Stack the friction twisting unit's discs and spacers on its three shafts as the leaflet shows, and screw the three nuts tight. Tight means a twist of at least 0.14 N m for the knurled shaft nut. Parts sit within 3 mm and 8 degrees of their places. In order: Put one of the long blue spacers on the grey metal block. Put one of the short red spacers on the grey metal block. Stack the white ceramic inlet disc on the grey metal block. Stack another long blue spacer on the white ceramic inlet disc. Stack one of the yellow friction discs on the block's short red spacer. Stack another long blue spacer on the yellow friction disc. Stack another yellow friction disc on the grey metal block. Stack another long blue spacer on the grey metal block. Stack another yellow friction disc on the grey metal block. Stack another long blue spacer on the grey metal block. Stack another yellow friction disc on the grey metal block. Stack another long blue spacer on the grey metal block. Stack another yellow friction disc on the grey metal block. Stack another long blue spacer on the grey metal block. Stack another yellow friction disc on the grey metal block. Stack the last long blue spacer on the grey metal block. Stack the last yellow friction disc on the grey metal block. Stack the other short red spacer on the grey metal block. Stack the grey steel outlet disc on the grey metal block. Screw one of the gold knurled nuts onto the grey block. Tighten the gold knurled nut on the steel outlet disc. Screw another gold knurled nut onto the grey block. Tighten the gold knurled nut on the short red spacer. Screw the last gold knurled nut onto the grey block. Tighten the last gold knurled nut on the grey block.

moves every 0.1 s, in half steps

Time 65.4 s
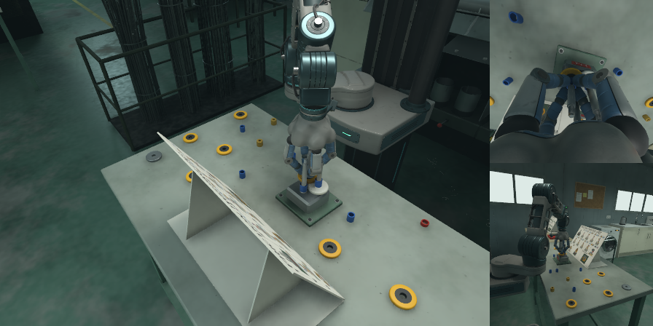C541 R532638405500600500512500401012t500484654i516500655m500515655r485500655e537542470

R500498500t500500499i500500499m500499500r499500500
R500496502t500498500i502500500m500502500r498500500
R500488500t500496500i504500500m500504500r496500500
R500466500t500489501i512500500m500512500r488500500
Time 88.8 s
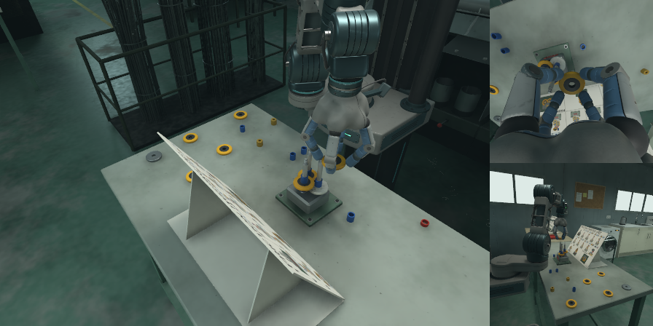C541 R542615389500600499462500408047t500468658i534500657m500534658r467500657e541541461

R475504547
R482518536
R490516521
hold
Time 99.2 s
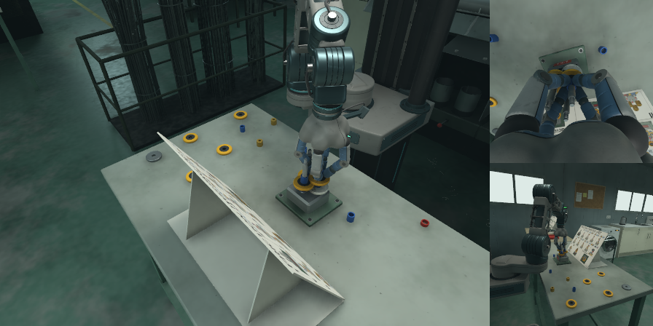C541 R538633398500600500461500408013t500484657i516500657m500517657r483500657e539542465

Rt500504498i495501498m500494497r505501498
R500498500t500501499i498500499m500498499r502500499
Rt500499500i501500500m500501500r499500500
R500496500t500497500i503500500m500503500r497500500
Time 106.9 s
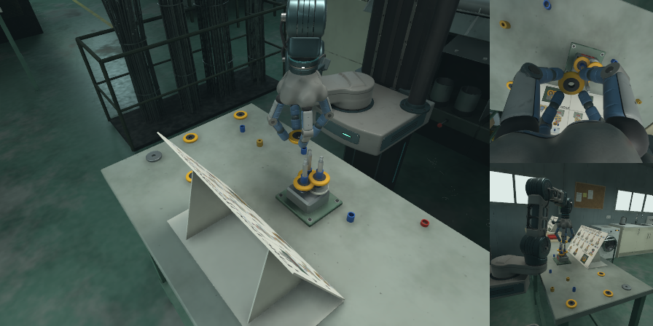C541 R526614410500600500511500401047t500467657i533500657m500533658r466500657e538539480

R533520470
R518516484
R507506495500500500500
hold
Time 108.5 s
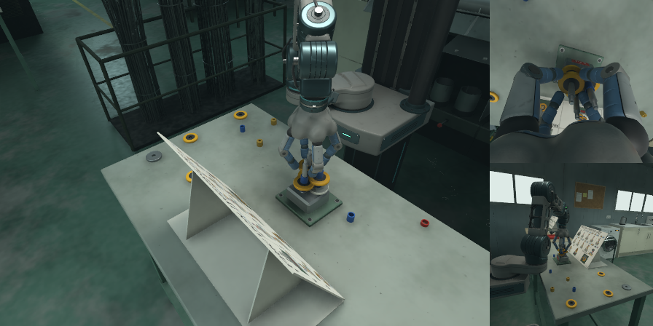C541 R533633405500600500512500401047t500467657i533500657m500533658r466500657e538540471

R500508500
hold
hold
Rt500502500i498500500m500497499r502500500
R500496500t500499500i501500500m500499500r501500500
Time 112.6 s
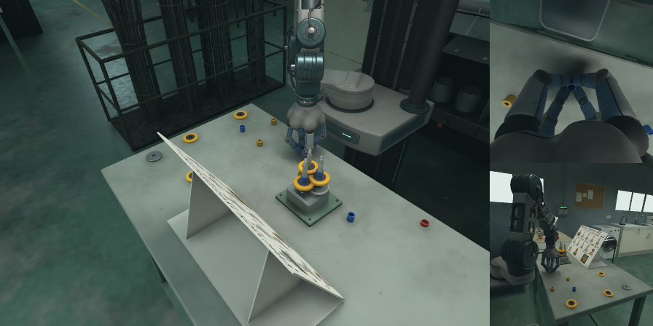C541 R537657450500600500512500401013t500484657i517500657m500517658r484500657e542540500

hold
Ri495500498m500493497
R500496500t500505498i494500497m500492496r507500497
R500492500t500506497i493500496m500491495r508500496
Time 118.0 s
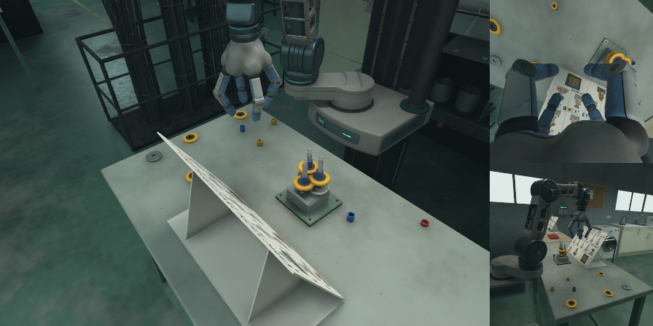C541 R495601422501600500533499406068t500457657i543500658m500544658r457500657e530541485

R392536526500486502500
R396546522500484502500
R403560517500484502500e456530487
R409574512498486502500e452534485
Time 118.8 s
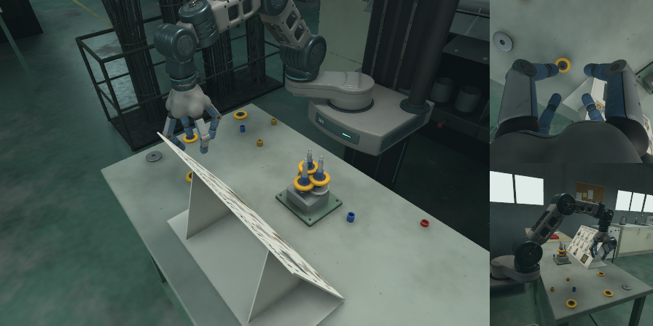C541 R459631427501600500554499416068t500457657i543500658m500544658r457500657e510554478

R464610500498488502500
R474608499500490502500
R486592498
R496572496e487532491
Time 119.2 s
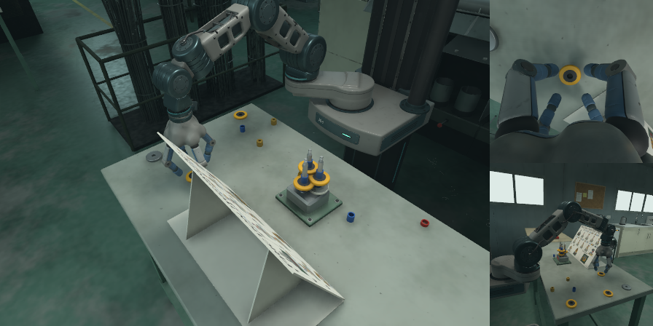C541 R454650427501600500559499419068t500457657i543500658m500544658r457500657e504561474

R500540498e496518498
R500516500498500502500
hold
hold
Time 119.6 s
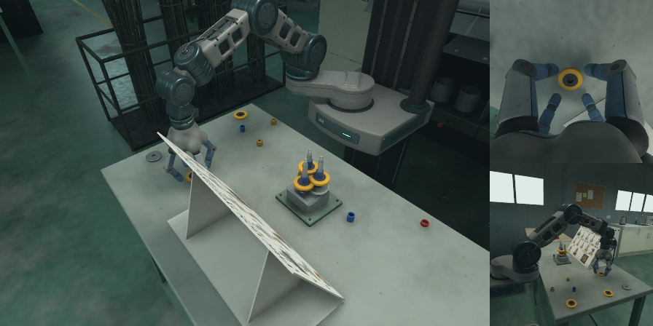C541 R454655427500600500559500419068t500457657i543500658m500544658r457500657e503564474

hold
R498510502t500504500i495500500m500495500r504500500
R498520502
R498522502t500504500i495500500m500495500r504500500
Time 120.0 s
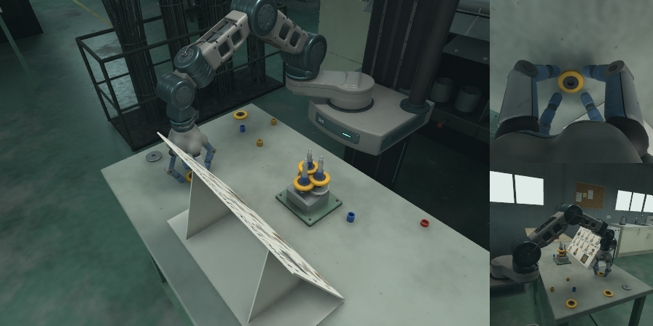C541 R454658428500600500559500419060t500460657i539500658m500540658r460500657e503564474

R498516500t500504500i495500500m500495500r504500500
R500508500t500504500i495500500m500495500r504500500
Rt500504500i495500500m500495500r504500500
Rt500504500i495500500m500495500r504500500
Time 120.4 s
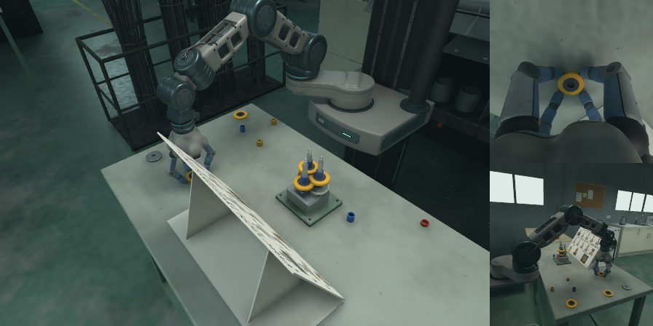C541 R454659428500600500559500419050t500465657i535500658m500534658r465500657e502565473

Rt500504500i495500500m500495500r504500500
Rt500499500i495500500m500499500r499500500
Rt500501500i497500499m500496499r503500499
Rt500503499i495500498m500494498r505500498
Ri496500498
Rm500495498
Rr504500499
R500500500
R500496500
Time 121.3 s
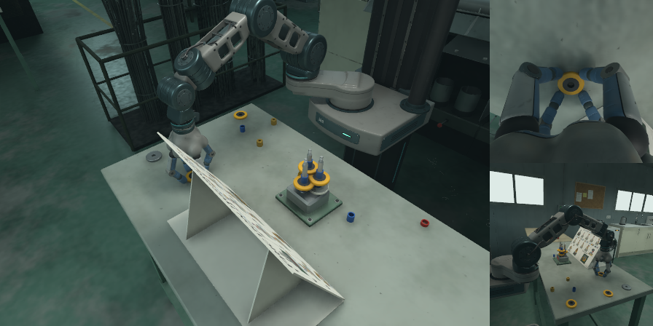C541 R454659428500600500559500419048t500466657i533500657m500533657r466500657e502565473

R500494500
R500490500
R500486500
R500482500
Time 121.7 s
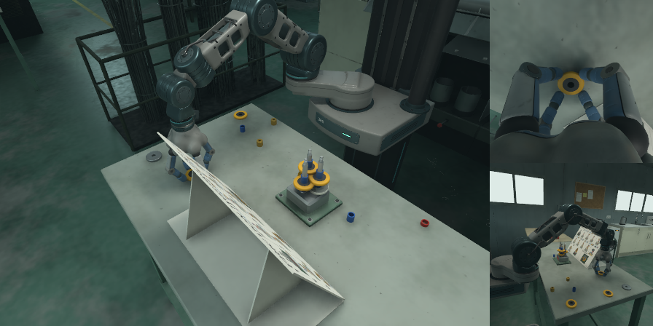C541 R454657428500600500559500419048t500466657i533500657m500533657r466500657e503564474

R504466500
R510450499
R520442498
R530440497
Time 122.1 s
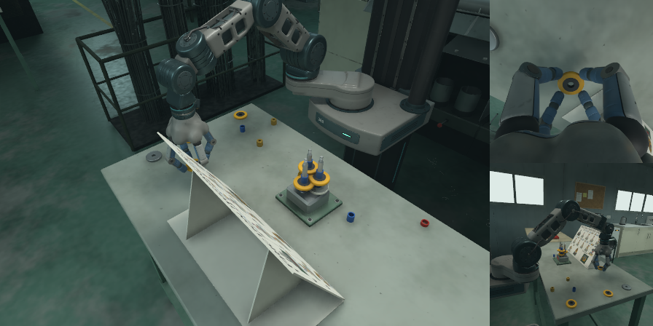C541 R457646427500600499559500419048t500466657i533500657m500533657r466500657e505560475

R538442494
R543446493
R549452492502498500500
R553456490
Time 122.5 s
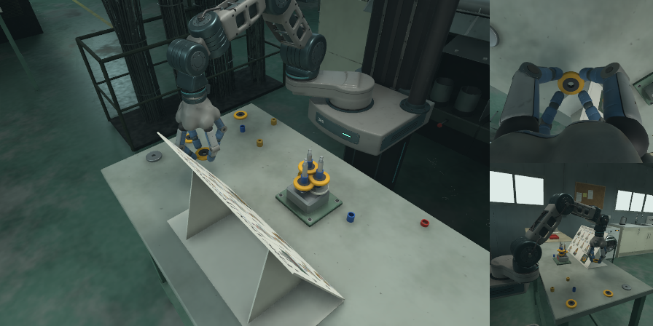C541 R466635426499600500559500419048t500466657i533500657m500533657r466500657e512553478

R557458487
R559462485
R558466483
R560466481
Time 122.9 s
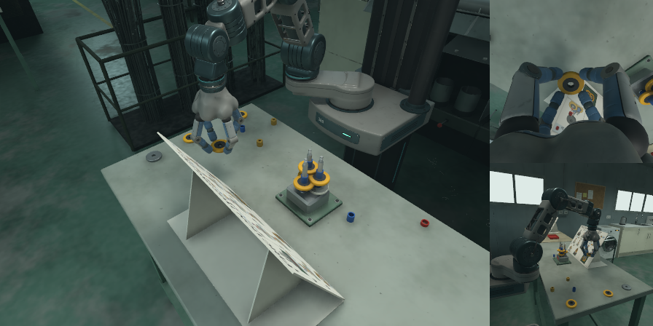C541 R477628423499600500559500419048t500466657i533500657m500533657r466500657e520549480

R560468479
R562472479
R562474479
R562474477e523496503
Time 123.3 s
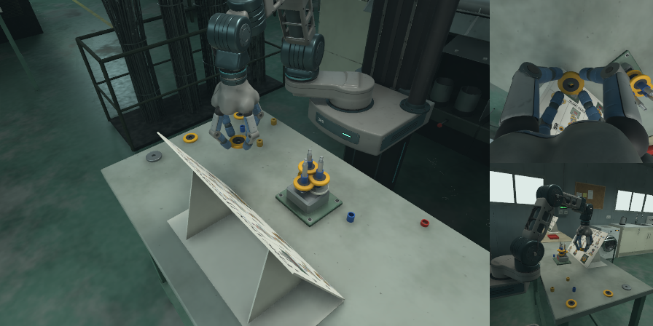C541 R491621418499600500559500420048t500466657i533500657m500533657r466500657e526545481

R562476475500498498500
R559478473
R561478471
R561480469
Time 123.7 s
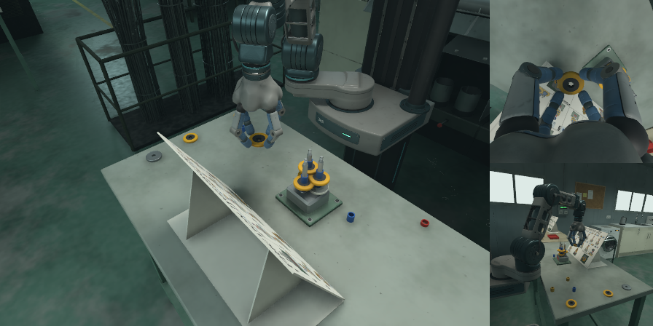C541 R504617412500600500560500420048t500466657i533500657m500533657r466500657e530545480

R561482469
R561486467
R560488463
R558490463
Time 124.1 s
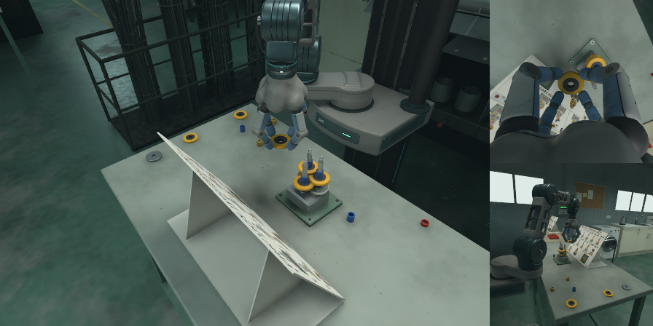C541 R515614406500600500560500420048t500466657i533500657m500533657r466500657e533544476

R558494461
R556500461
R546514465
R533526474
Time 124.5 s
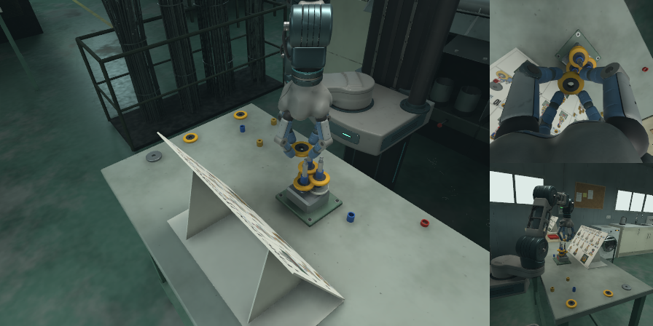C541 R527614398500600500560500420048t500466657i533500657m500533657r466500657e536545470

R519520486
R507508495
hold
hold
hold
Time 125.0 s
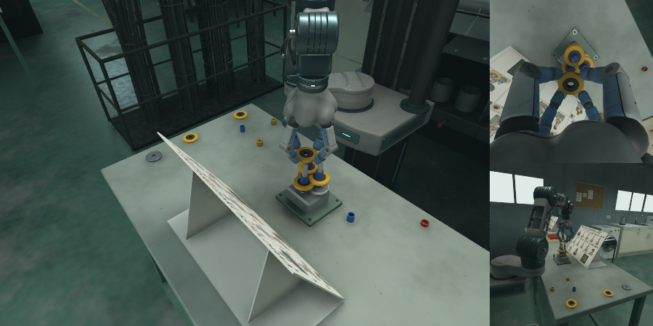C541 R529617397500600500560500420048t500466657i533500657m500533657r466500657e536545468

R498508500
R498516498
R498522498
R498522500
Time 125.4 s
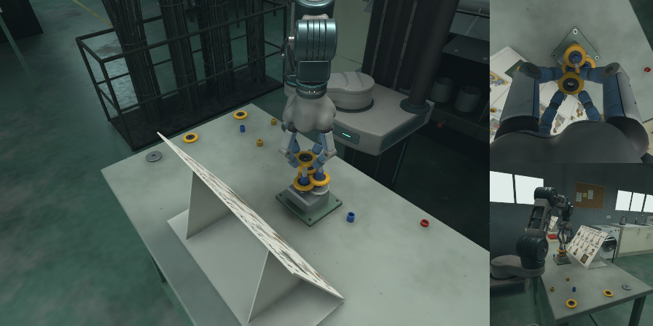C541 R529620396500600500560500420048t500466657i533500657m500533657r466500657e536546468

R500520502t500503499i497499499m499496499r505499499
R500522500
R500530498
R500538500
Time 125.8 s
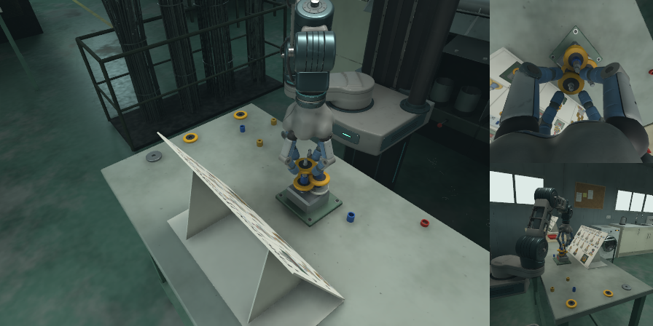C541 R529626396500600500560500420048t500466657i533500657m500533658r466500657e536546467

R500538500e498512496
R500532500e500510496
R498518502e502506498
R500506500e500500502
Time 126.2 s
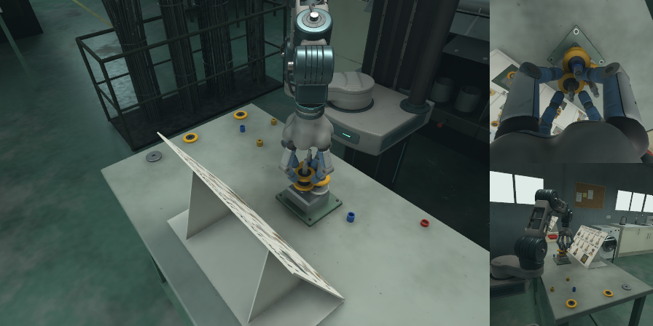C541 R529632396500600500560500420048t500466657i533500657m500533658r466500657e536548466

Re500500502
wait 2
R500498500t500502499i498500499m500498499r502500499
R500496500t500501500i501500500m500501500r501500500
R500494500t500498500i502500500m500502500r498500500
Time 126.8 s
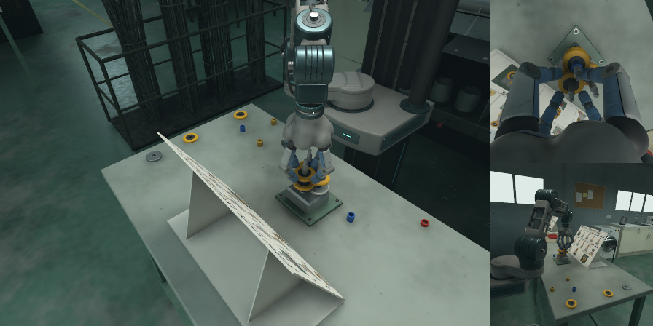C541 R529631396500600500560500420049t500466657i534500657m500534658r466500657e536548466

R500490500t500497500i503500500m500502500r497500500
R500464500m500503500
R502436500i502500500
R517418504500502500500
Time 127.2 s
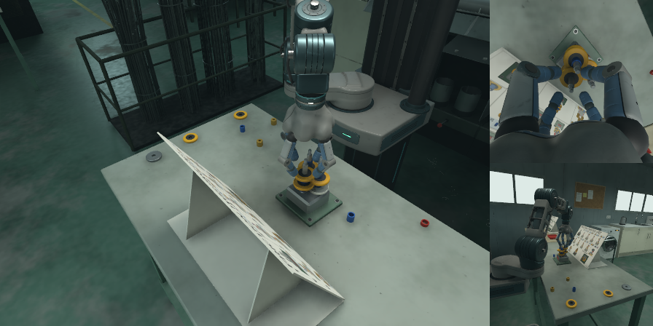C541 R529624396500600500560500420054t500463657i536500657m500537658r463500657e536546467

R539420504500510500500
R568458496500526500500i501500500
R591504484502542500500
R591546470502550500500
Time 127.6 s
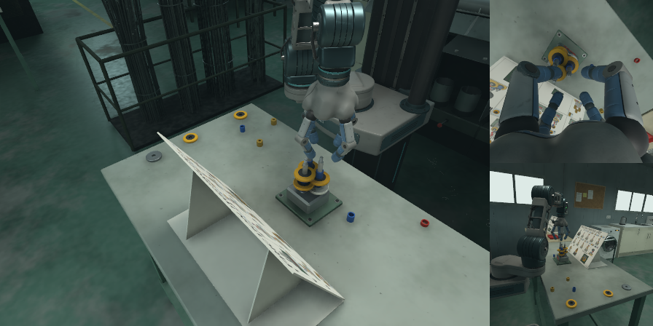C541 R542615396500600500545500411055t500463657i537500657m500537658r463500657e540544468

R578568457500552500500
R557584455500552498500e520532445
R539596457500552498500e516538446
R524604465500550498500e512540448
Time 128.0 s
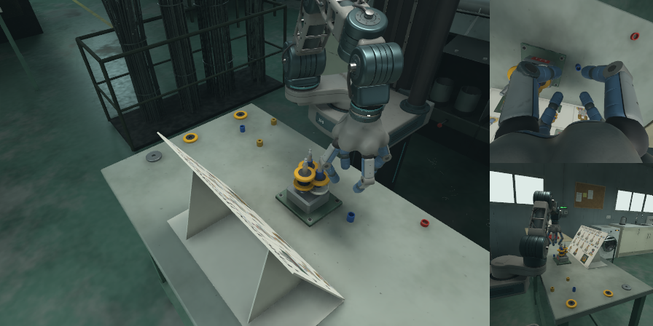C541 R555632387499600501509501400055t500463657i538500657m500537658r463500657e545550456

R515604474498546498500
R506590485498530498500
R501570494498512500500
R500540498
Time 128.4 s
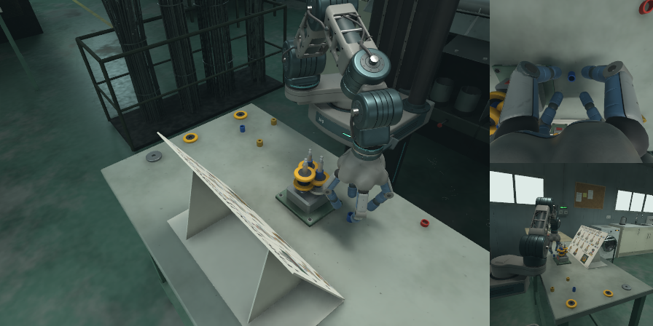C541 R557650383500600501486501401055t500463657i538500657m500537658r463500657e546557448

hold
hold
hold
R496514498500502498500t500511500i489500500m500488500r512500500
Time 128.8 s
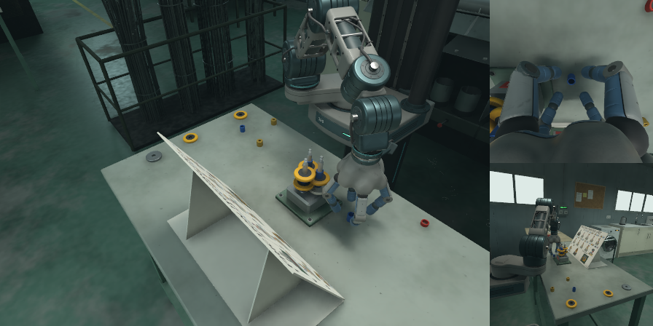C541 R557652383500600500486500401055t500463657i538500657m500537658r463500657e547557448

R496526498
R496528500t500511500i488500500m500487500r512500500
R500520500t500511500i488500500m500487499r512500500
R500510500t500510500i489500500m500494499r510500500
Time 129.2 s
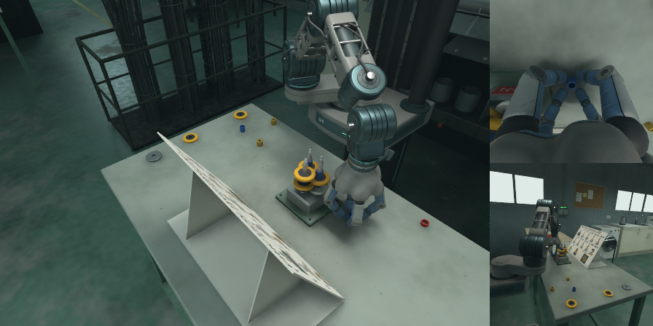C541 R557657383500600500485500401026t500477657i524500657m500523658r477500658e546559446

Rt500504500i495500500m500494500r505500500
Rm500499500
Rt500505498i492500496m500491496r509500496
Rt500501500i499500500m500499500r501500500
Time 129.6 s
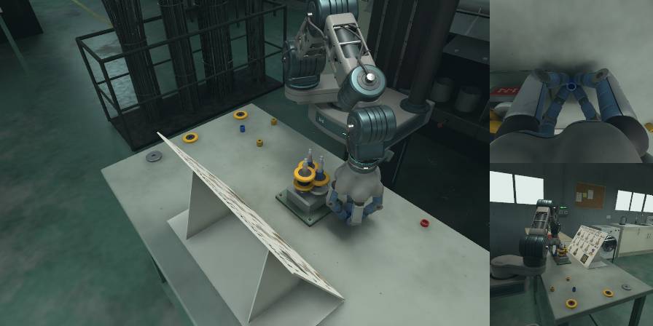C541 R556657383500600500485500401016t500482657i518500657m500517657r483500657e546559446

Rt500506497i490500495m500490495r510500495
Rt500512494i481500490m500481490r519500490
Rt500514492i477500487m500477487r523500486
Rr522500487
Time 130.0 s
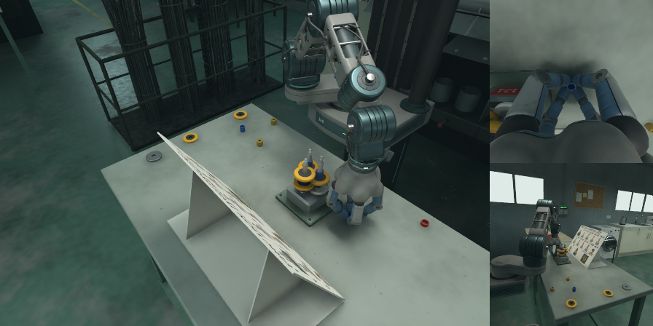C541 R556657383500600500485500401012t500484656i516500656m500515656r485500657e546559446

Ri479500488m500479488r521500487
hold
hold
R500496500
R500492500i478500487m500478487r522500487
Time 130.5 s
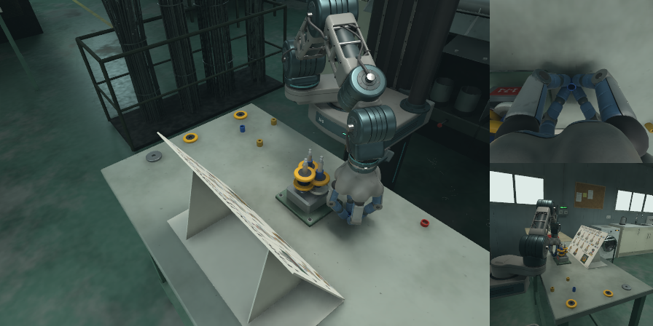C541 R556657383500600500485500401012t500484656i516500656m500515656r485500656e546559446

R500488500
R500482500
R498470500
R496454500500502500500
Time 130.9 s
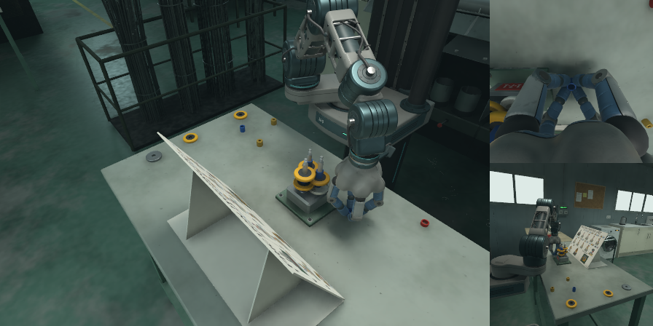C541 R556653383500600500485500401012t500484656i516500656m500515656r485500656e546557447

R490434499500514500500
R482420498500530500500
R468412498500542500500
R458412499500546500500
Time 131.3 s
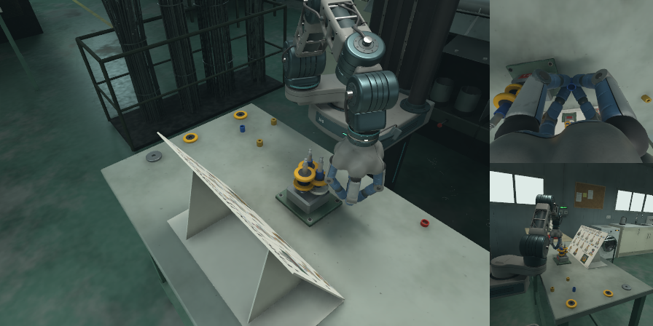C541 R552637382500600499467499406012t500484656i516500656m500515656r485500656e544552452

R448414504502546500500
R443418513502546500500e478490523
R438426523502548500500
R435434534500546500500
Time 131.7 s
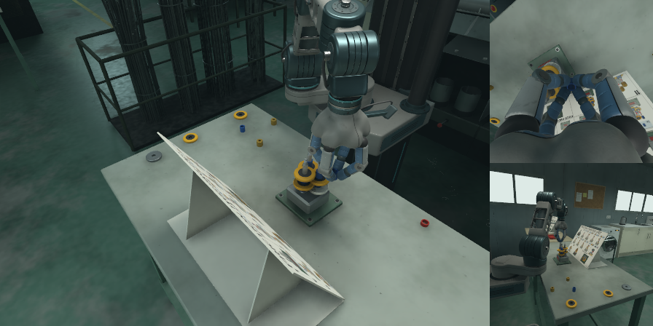C541 R543622384501600500441500419012t500484656i516500656m500515656r485500656e539549457

R437448547500540500500
R446468554502534500500
R463496548502520500500
R479520531
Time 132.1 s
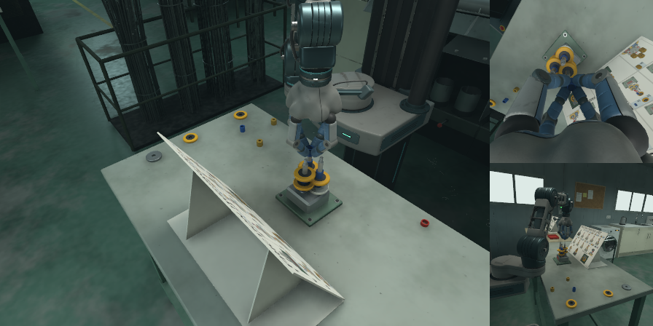C541 R530613395501600500420500440012t500484656i516500656m500515656r485500656e536546467

R494522515500500502500
R498510504
hold
hold
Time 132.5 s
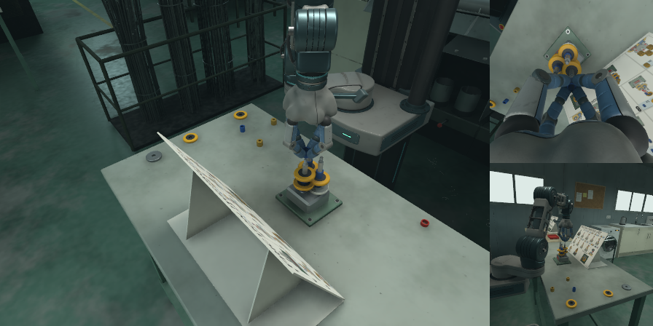C541 R529616397500600500420500440012t500484656i516500656m500515656r485500656e536545469

R500508498
R500516498
R500522498
R500522500
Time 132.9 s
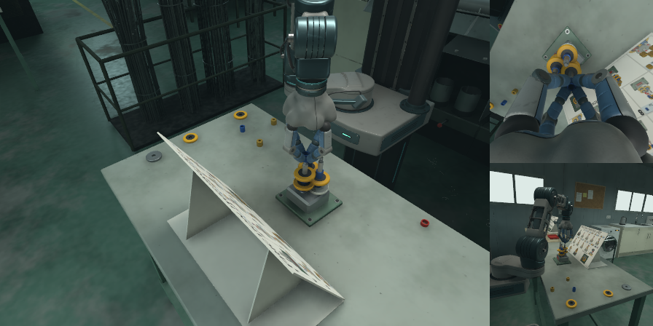C541 R529619396500600500420500440012t500484656i516500656m500515656r485500656e536546468

R500520500
R500520500
R500526500
R500530500
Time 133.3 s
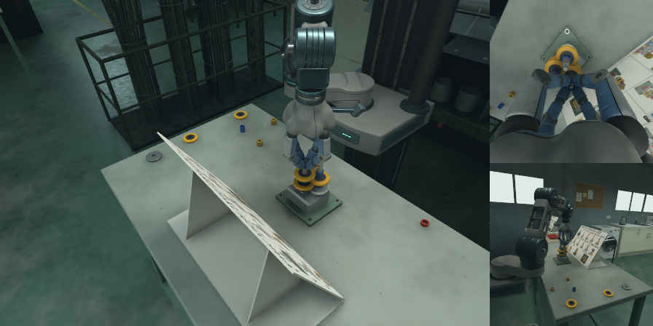C541 R529624396500600500420500440012t500484656i516500656m500515656r485500656e536546467

R500528500
R500522500
R500512500
R500504500
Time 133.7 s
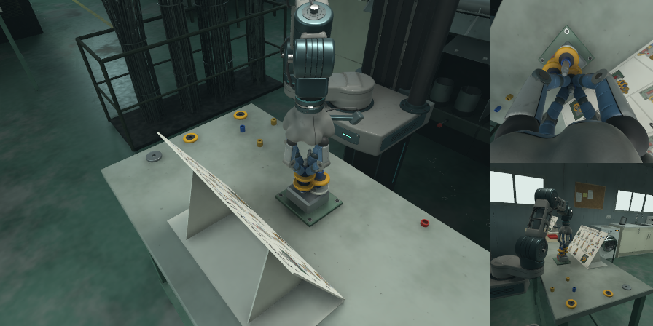C541 R529628396500600500420500440012t500484656i516500656m500515656r485500656e536547467

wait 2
Rt500506497i488500494m500488494r512500494
R500498500t500501500i499500500m500501500r499500500
R500496500t500498500i502500500m500502500r498500500
R500488500t500496500i504500500m500504500r496500500
R500464500t500489500i511500500m500511500r489500500
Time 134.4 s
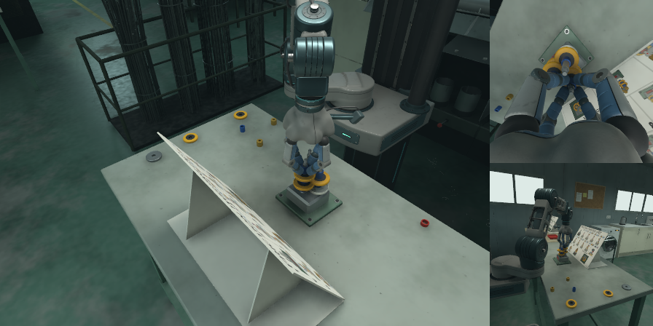C541 R529627396500600500420500440017t500482656i518500657m500518657r482500657e536547467

R496436502t500476500i524500500m500523500r476500500
R485416514t500478501i522500501m500522501r477500501
R469412530502498500500i515500500
R447434550502496500500m500507500r493500500
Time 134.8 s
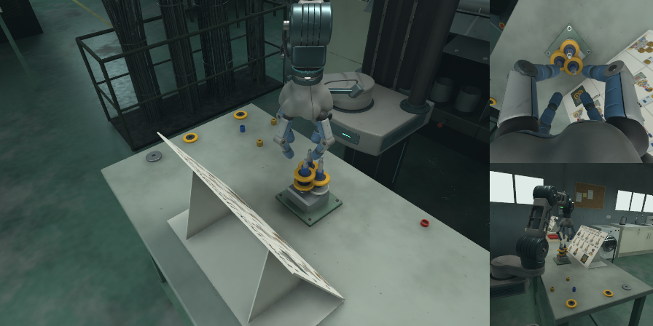C541 R527614398500600499421500439061t500459657i539500658m500539657r461500658e535544471

R429462566500492500500
R418486578500492500500
R418502580502492500500
R418514578502492500500
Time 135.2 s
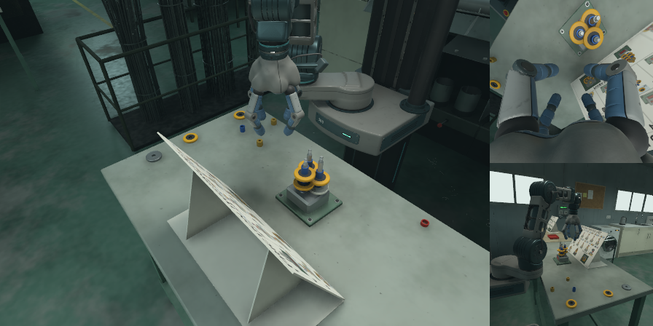C541 R510607414500600499424500435067t500457657i543500657m500543657r457500657e533542483

R418522576502492500500
R420528576500494500500e487506544
R422532575500494502500
R422536575500492502500
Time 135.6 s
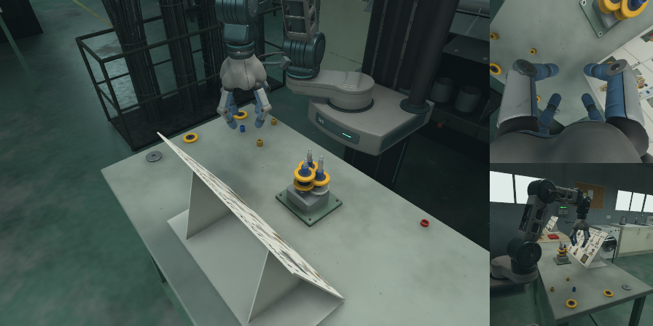C541 R493612430500600500428500431067t500457657i543500657m500543657r456500657e530542492

R422538573500492502500
R424544571500492500500
R426546573500492500500
R426548571500492502500
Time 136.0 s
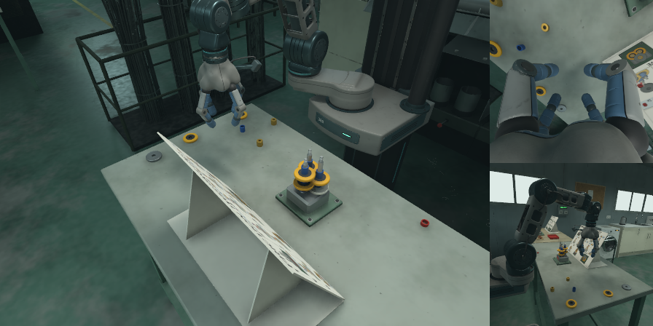C541 R479620443501600499432500427067t500457657i543500657m500543657r456500657e526544497

R427550569500494502500
R429554568502494502500
R429558566500492502500e461526514
R431562564500492502500
